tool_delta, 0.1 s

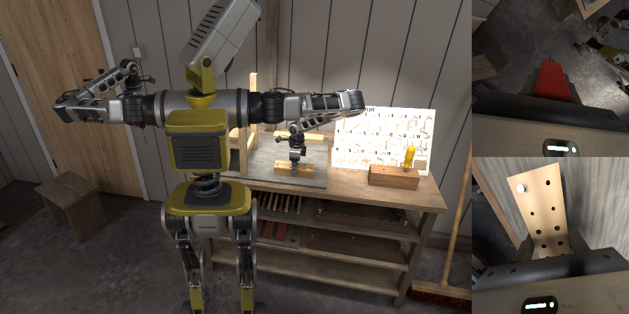R 236 816 1187, 0 100 0, 25 0 97, 60. L -446 544 1253, 0 100 0, 45 0 -89, 42. Base. Camera 1620, -2 53 85, 100 4 0

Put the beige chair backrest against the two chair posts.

R500500502500500500516 L500500499500500500490
